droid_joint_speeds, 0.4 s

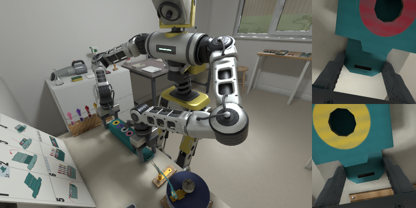R joints 63 49 -95 114 -118 80 -21, 353 -202 797, 0 -9 -100, 100 1 0, 59. L joints 61 34 -92 110 -120 86 -11, 349 115 797, 0 8 -100, -100 -2 0, 59. Torso joints 429. Base. Camera 601 463 1294, -58 -64 -50, -72 69 -4

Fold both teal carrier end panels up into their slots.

[0.12, -0.47, -0.14, -0.13, -0.08, 0.69, 0.35, 0.55, 0.19, -0.50, -0.20, -0.30, 0.12, 0.60, 0.26, 0.55, -0.001, 0.000, 0.000, 0.000]
